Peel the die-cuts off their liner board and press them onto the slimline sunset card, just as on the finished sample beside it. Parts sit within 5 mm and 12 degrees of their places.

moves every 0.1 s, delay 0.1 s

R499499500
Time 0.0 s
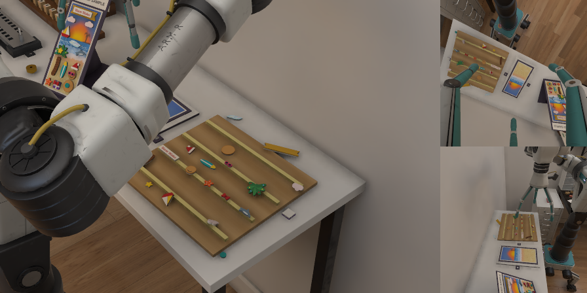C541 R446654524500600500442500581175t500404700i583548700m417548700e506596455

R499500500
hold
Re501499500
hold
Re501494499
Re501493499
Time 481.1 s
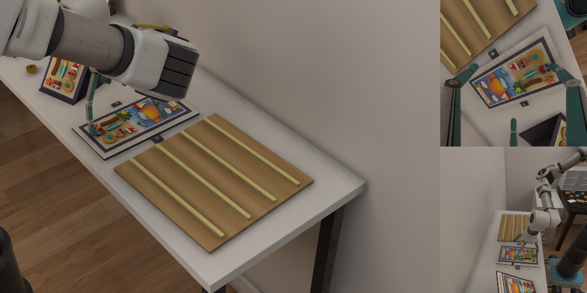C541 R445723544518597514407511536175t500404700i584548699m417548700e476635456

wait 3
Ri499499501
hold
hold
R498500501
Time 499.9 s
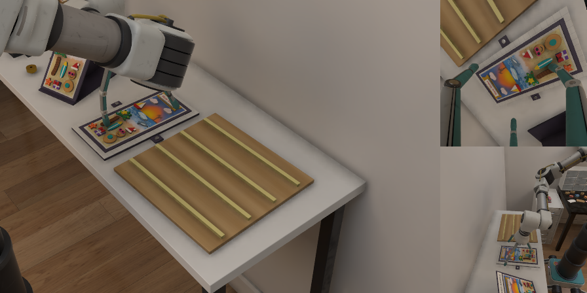C541 R452723553517597514407511536175t500404700i583548700m417548700e475633460

R502499500
hold
hold
hold
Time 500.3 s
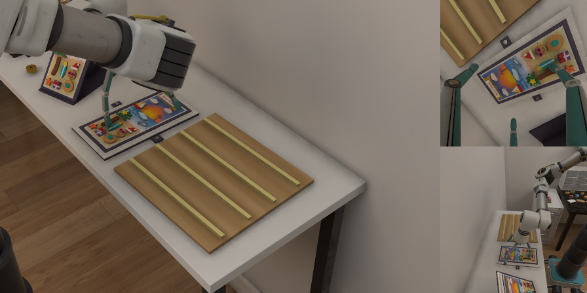C541 R453723553517597514407511536175t500404700i583548699m417548700e475633460

hold
R500499499
hold
R500499499
hold
Ri501499500
hold
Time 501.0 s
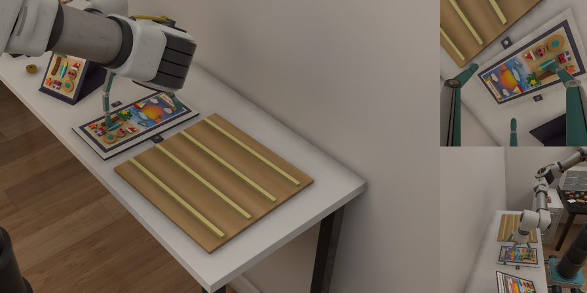C541 R453723553517597514408511536175t500404700i583549699m417548700e475633459

Ri501498500
R499500500
hold
R499498500
R498496500
R500491500
R502487500
R509486499
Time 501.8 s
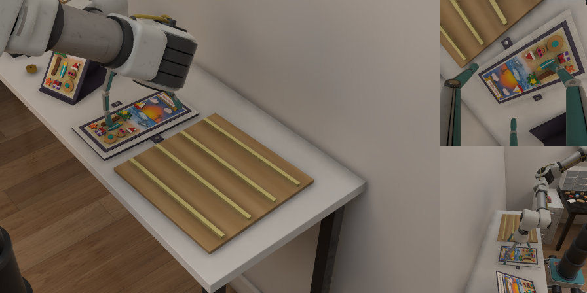C541 R454721552517597514407511536175t500404700i584547699m417548700e476632459

R520490497i499500500
R524497497i499501500
R518506497e507496495
R508511499
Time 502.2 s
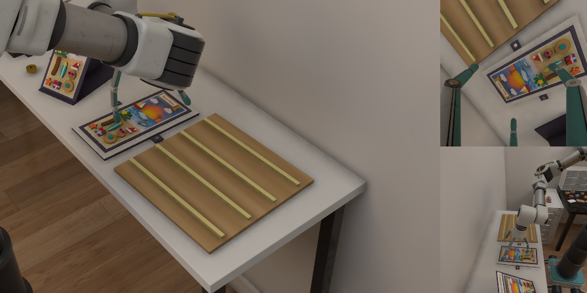C541 R460720552517597514407511536175t500404700i583548699m417548700e479631457

R502512499
R500508500
R501504499
R501501498
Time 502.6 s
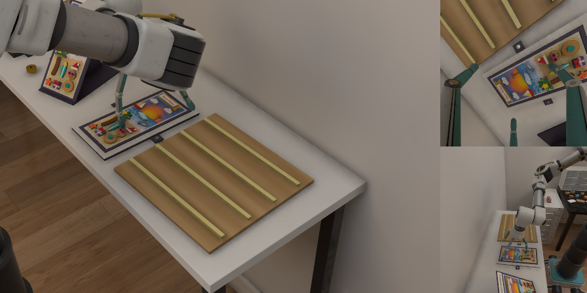C541 R461723551517597514407511536175t500404700i583548699m417548700e479631457

R502500497
hold
R501500499
hold
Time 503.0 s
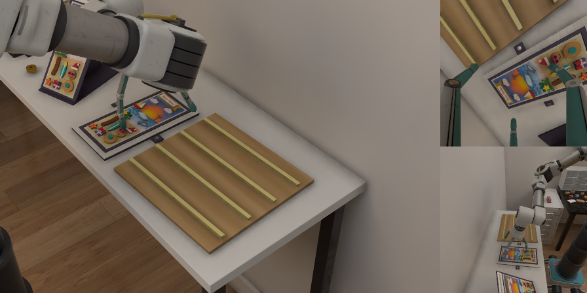C541 R462723551517597514407511536175t500404700i583549699m417548700e479631456

Ri501499500
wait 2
R499497500
R499493501i500498501
R502488507
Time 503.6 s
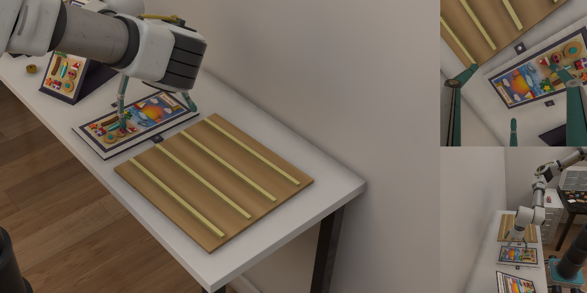C541 R462723551517597514407511536175t500404700i584549699m417548700e480631456

R506485515
R511487527
R516492536i500501500
R519496541
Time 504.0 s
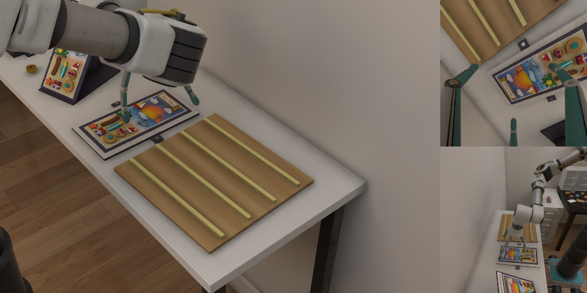C541 R465719556517597514407511536175t500404700i584547700m417548700e478628461

R520498543
R521498543
R519499541
R514504530
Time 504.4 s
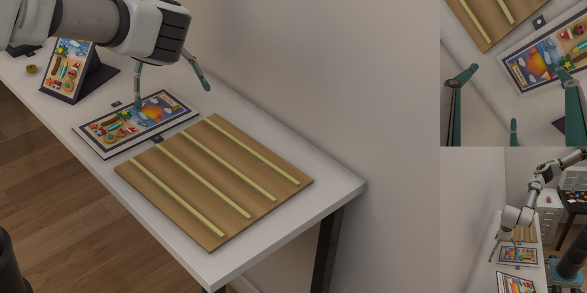C541 R472719569517598514407511536175t500404700i584548700m417548700e470625472

R507510517
R502512506
R500510501
R500506501
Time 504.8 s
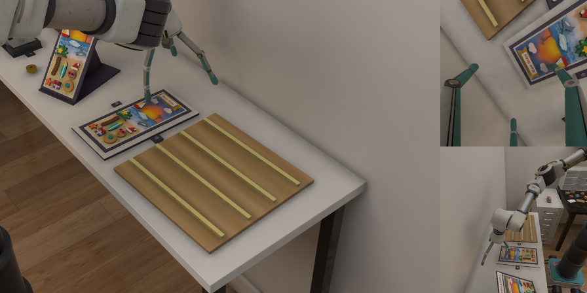C541 R474722575517598514407511536175t500404700i584548700m417548700e464625477

R501502502
R502500502
R502499502
R502499501
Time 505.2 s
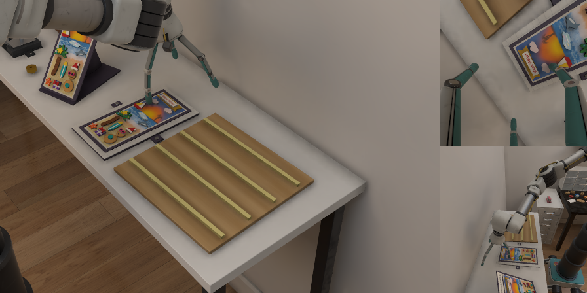C541 R475723576517597514407511536175t500404700i584549700m417548700e463625477

Ri499499500
hold
Ri497498500
Ri499500500
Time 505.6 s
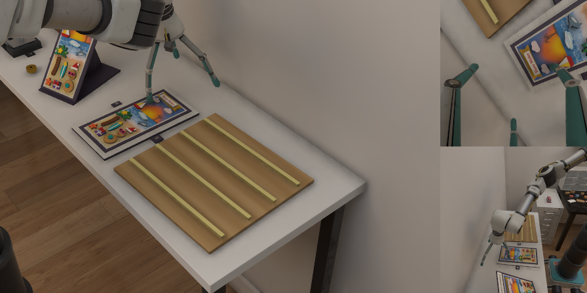C541 R476723576517597514407511536175t500404700i584548700m417548700e463625478

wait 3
R499499499
hold
hold
R499495499
R500492499
R506492498
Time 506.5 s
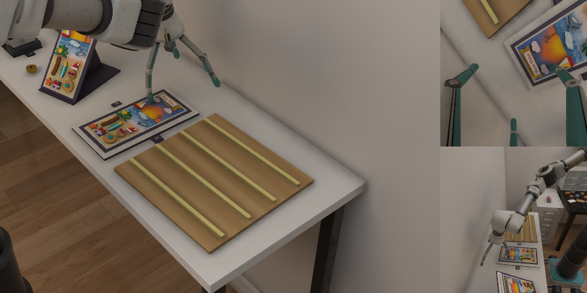C541 R476723576517597514407511536175t500404700i583548699m417548700e463625477

R512494497
R517496497
R518498497
R513501497
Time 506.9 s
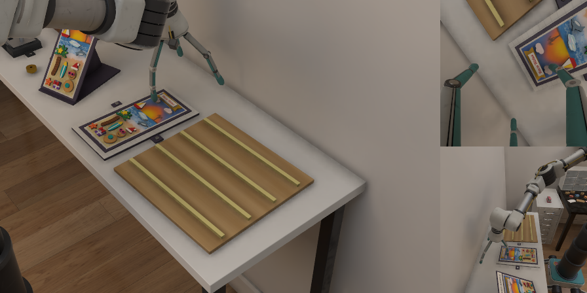C541 R480721575517597514407511536175t500404700i583548699m417548700e465624476

R507503498
R502504499
hold
R499502500
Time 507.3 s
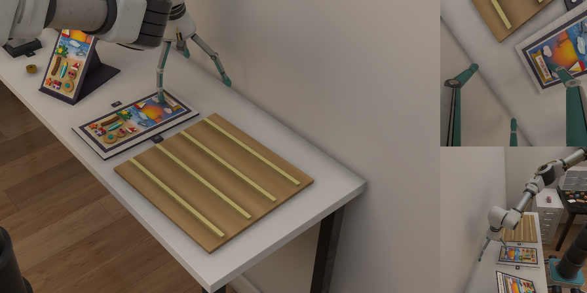C541 R483722575517597514407511536175t500404700i583548699m417548700e465624476

hold
hold
hold
R497499500
R497499501
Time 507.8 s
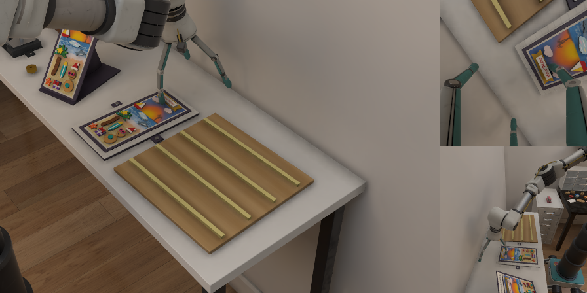C541 R483723575517597514407511536175t500404700i583548699m417548700e465625477

R496498502
R496498502
R496498502
R497499502
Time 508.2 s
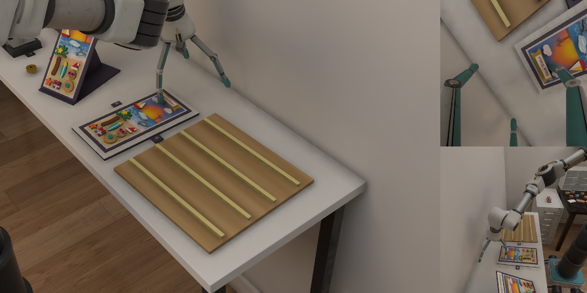C541 R482723576517597514407511536175t500404700i583548699m417548700e464625477

R496499501
R496499500
R496499500
R496499500
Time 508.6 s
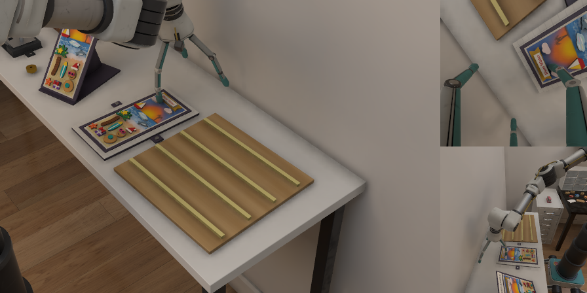C541 R481723576517597514407511536175t500404700i583548699m417548700e463625478

R495499500
hold
R496499499
hold
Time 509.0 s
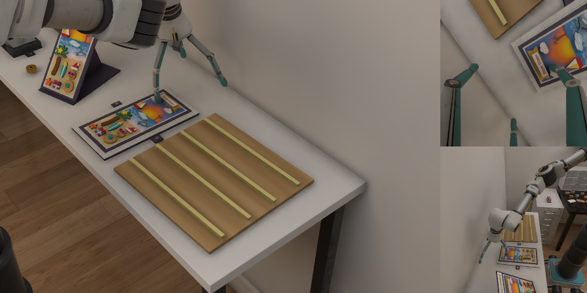C541 R480723576517597514407511536175t500404700i583548699m417548700e463625478

hold
hold
R499496499
R499494500
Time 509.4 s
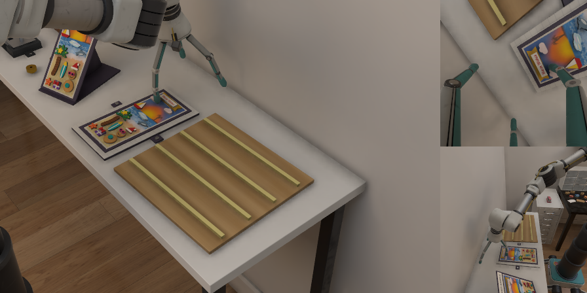C541 R480723576517597514407511536175t500404700i583548699m417548700e463625477

R498493505
R496494510
R493496515
R492497516
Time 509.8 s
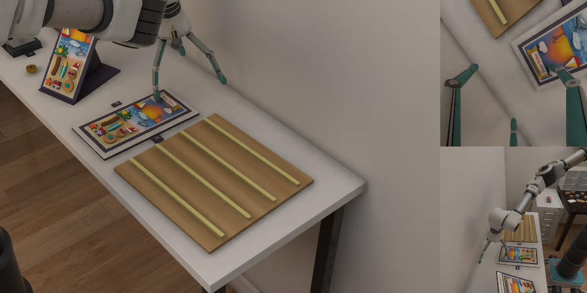C541 R479721578517597514407511536175t500404700i583548699m417548700e461624480

R492499517
R492500516
R494501511
R495502506
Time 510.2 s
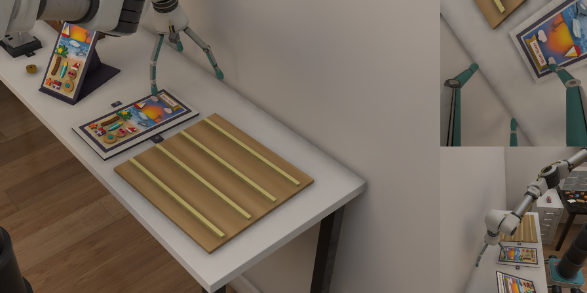C541 R477721583517598514407511536175t500404700i583548699m417548700e451622487

R498503501e489494508
R499503499e495493506
Re499493504
hold
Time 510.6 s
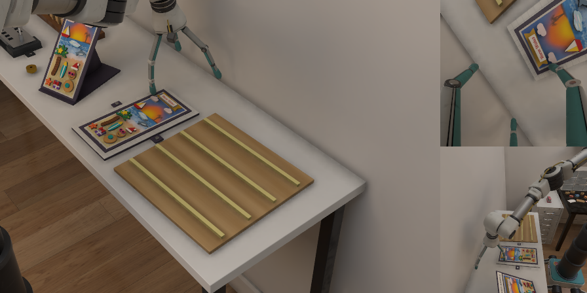C541 R477723584517597514407511536175t500404700i583548699m417548700e448620489

hold
hold
hold
hold
hold
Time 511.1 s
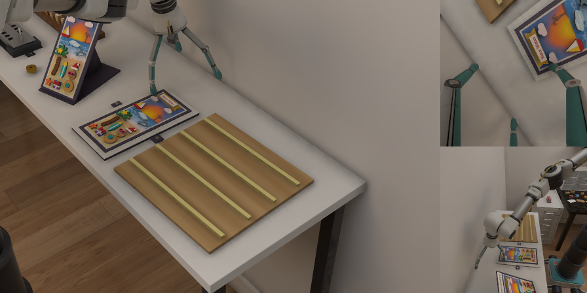C541 R477723584517597514407511536175t500404700i583548699m417548700e449620489

R499498498
hold
hold
R499498498
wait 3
R499498497
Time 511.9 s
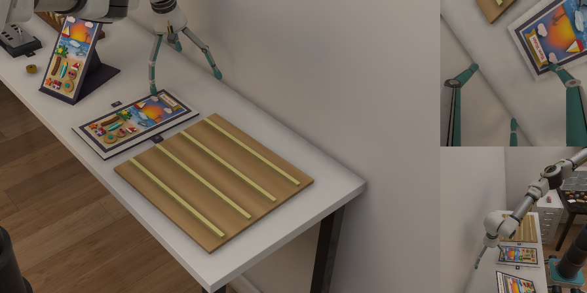C541 R477723584517597514407511536175t500404700i583548699m417548700e449620488

R498498496
R498498495
R499499495
R498499494
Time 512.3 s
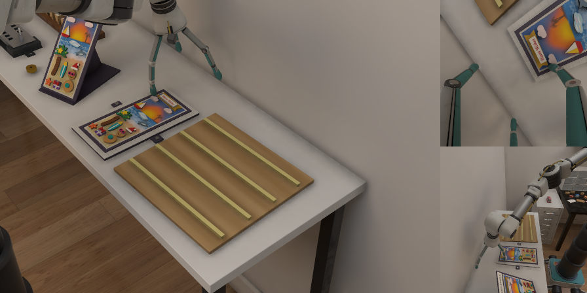C541 R477723583517597514407511536175t500404700i583548699m417548700e452620487

R498499494
R499498495
R500498496
R502499497
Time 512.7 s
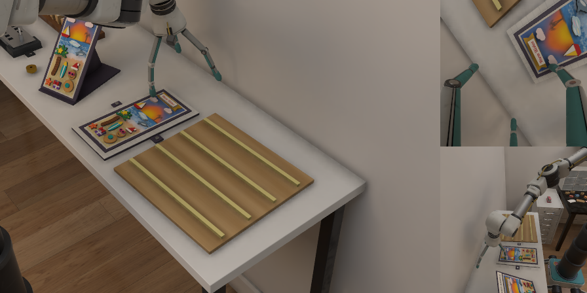C541 R477723582517597514407511536175t500404700i583548699m417548700e455620485

R502499497
R502499497
R501499496
R500498496
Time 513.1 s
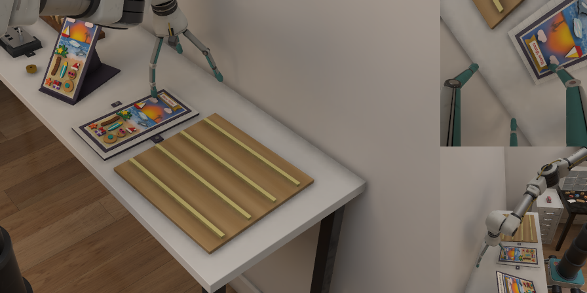C541 R478723581517597514407511536175t500404700i583548699m417548700e456620485

R499498496
R499498496
hold
hold
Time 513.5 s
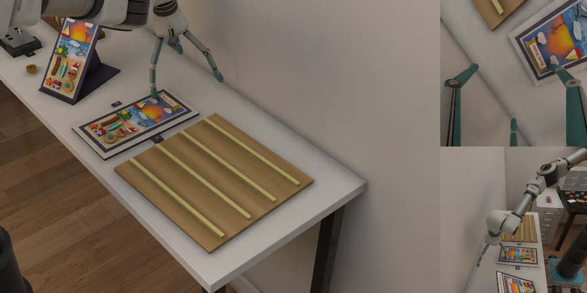C541 R478723580517597514407511536175t500404700i583548699m417548700e458620483

hold
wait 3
R499499500
hold
hold
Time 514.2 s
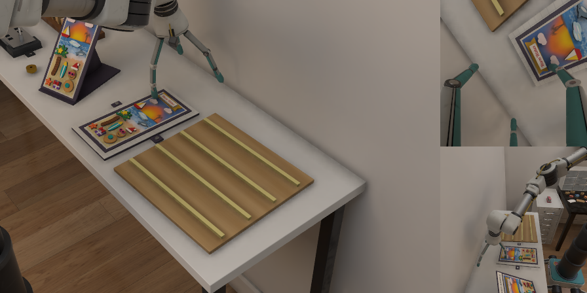C541 R478723580517597514407511536175t500404700i583548699m417548700e458620483

R498499500
hold
hold
hold
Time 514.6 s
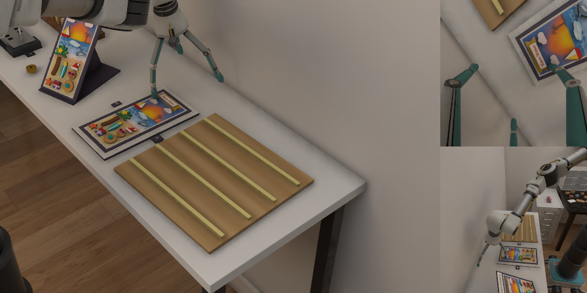C541 R478723581517597514407511536175t500404700i583548699m417548700e458620484

R499496499
R499494499
R499493496
R498495493
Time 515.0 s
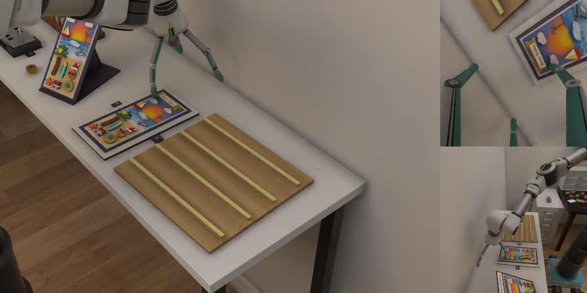C541 R478722581517597514407511536175t500404700i583548699m417548700e459620483

R498497491
R498500491
R498502493
hold
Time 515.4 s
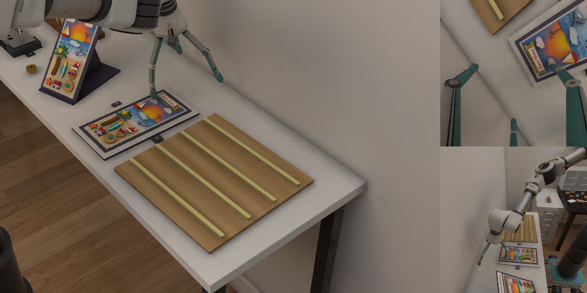C541 R477722578517597514407511536175t500404700i583548699m417548700e463620480

R499502497
R499501499
hold
hold
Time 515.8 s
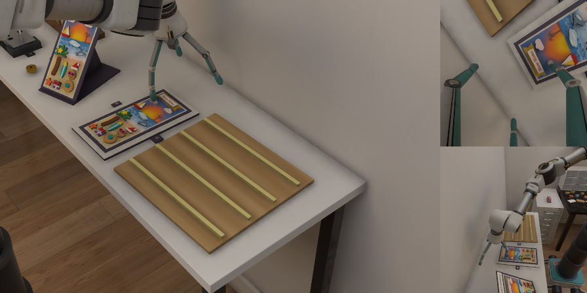C541 R477722578517597514407511536175t500404700i583548699m417548700e463621480

hold
Ri501500500
R499500499
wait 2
Ri501500500
hold
R499501500
hold
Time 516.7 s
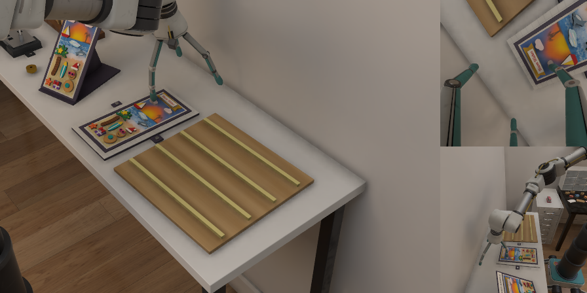C541 R477722578517598514407511536175t500404700i583548700m417548700e463621480

hold
hold
hold
Ri501500499
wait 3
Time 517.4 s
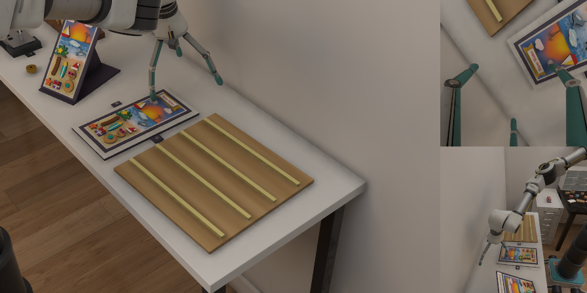C541 R477723578517598514407511536175t500404700i583548699m417548700e462621481

hold
R499499499
R499497499i502500500
R499496499
R500496499i501500500
R500496498i499500501
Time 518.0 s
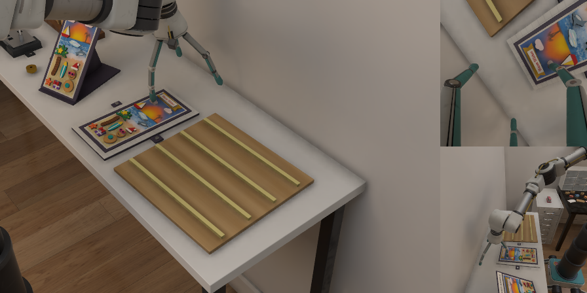C541 R477722577517598514407511536175t500404700i585548699m417548700e463621480

R500498498
R499500499
Ri499500500
hold
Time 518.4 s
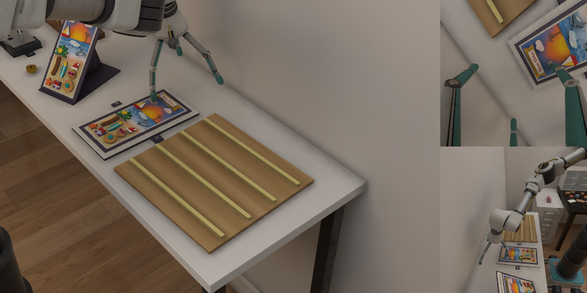C541 R478722577517597514407511536175t500404700i584548700m417548700e464621480

R499500500
hold
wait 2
R498500499
hold
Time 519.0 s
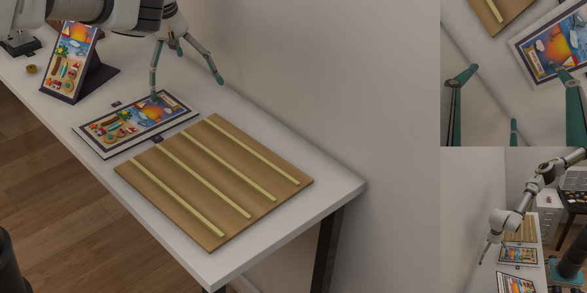C541 R478722577517598514407511536175t500404700i583548700m417548700e464621480

hold
hold
R499500500
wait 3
R499501500
hold
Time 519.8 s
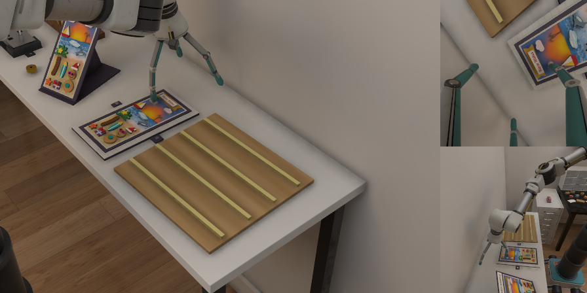C541 R478722577517598514407511536175t500404700i583548700m417548700e463621480

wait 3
R499501499
hold
hold
R499500500
R499499500i501500499
R499497500
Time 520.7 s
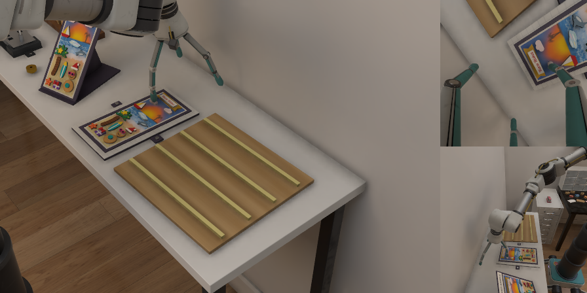C541 R478723577516598514407511536175t500404700i583548700m417548700e463621480

R500496499
R503495495
R505495491
R507497488i500500501
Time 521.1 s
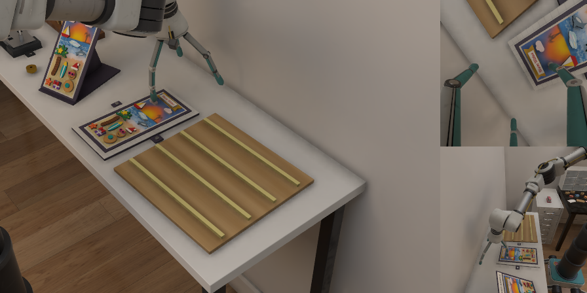C541 R478722576517597514407511536175t500404700i584548699m417548700e466621478

R507500489
R504502492
R502503496i499500500
R499503498
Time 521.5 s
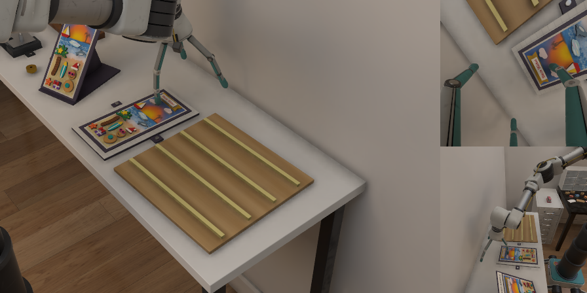C541 R481722573517597514407511536175t500404700i584548700m417548700e469621476

hold
hold
hold
R498500501
hold
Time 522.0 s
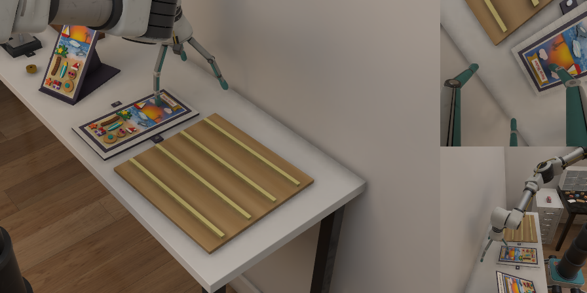C541 R481723573517597514407511536175t500404700i583548699m417548700e469621476

R497500502
R497499502
R497499502
R497499502
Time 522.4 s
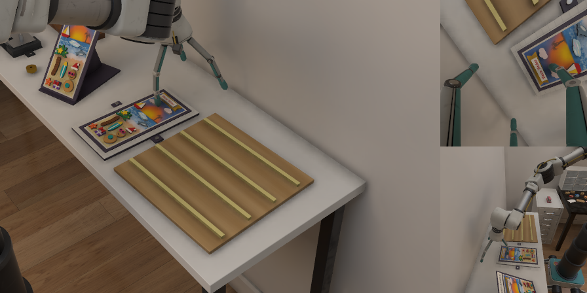C541 R480723574517597514407511536175t500404700i583548699m417548700e468621476

R497499502
R497499502
R497499502
R497499502
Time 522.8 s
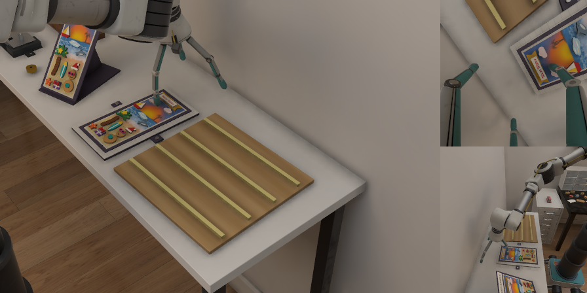C541 R480723574517597514407511536175t500404700i584547699m417548700e467622477

R498499502
Re498497504
Ri499502500
Ri498503500
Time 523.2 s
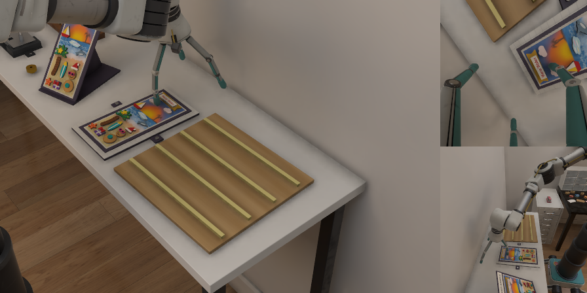C541 R479723575517598514407511536175t500404700i585547699m417548700e466621478

hold
hold
R499496499
R500493498i497503501
R501488498
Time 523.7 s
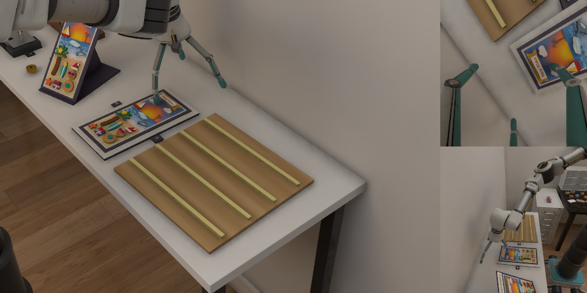C541 R479723575517597514407511536175t500404700i584548699m417548700e467620477

R503484498i499500501
R507486498i501498500
R510491498
R508500499
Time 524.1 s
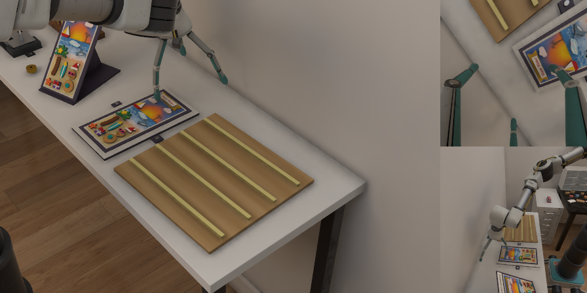C541 R481719574517597514407511536175t500404700i583549700m417548700e470618476

R505507499
R501509499
R499507500
hold
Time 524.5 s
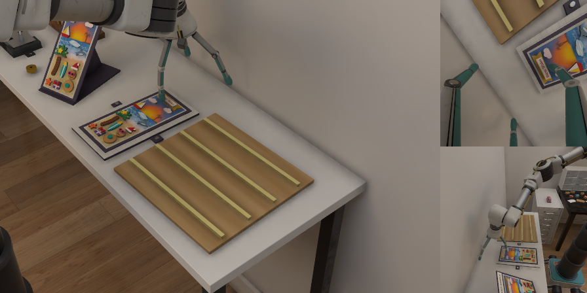C541 R483721574517597514407511536175t500404700i583548700m417548700e469620476

hold
R499500500
R500500501
R501499502
